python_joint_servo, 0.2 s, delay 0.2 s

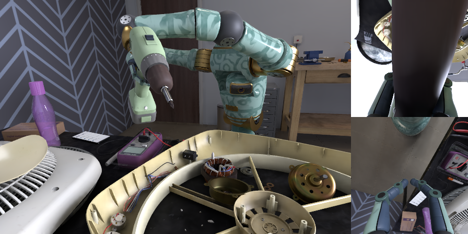R joints 117 70 -80 124 111 -108 -3, 319 -232 227, 0 0 -100, 50 87 0, 2, tips 0 -7 97, 0 6 97. L joints 122 -1 -114 48 -94 107 -159, 544 93 252, 19 64 -75, -96 28 0, 0, tips 0 12 93, 0 7 91. Torso joints 257. Camera 787 506 323, -59 -75 -31, -77 63 -5
right.servo_j([2.035, 1.228, -1.397, 2.156, 1.936, -1.893, -0.047])
right.gripper.move(0.002)
right.move_thumb(0.000, -0.007, 0.097)
right.move_index(0.000, 0.006, 0.097)
left.servo_j([2.137, -0.014, -1.995, 0.833, -1.649, 1.865, -2.770])
left.gripper.move(0.000)
left.move_thumb(0.000, 0.012, 0.093)
left.move_index(0.000, 0.007, 0.091)
torso.move(0.257)

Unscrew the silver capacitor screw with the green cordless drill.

right.servo_j([2.032, 1.225, -1.395, 2.160, 1.936, -1.882, -0.042])
left.servo_j([2.118, -0.017, -1.906, 0.687, -1.529, 1.946, -2.661])
left.move_thumb(0.000, -0.014, 0.074)
left.move_index(0.000, 0.037, 0.046)
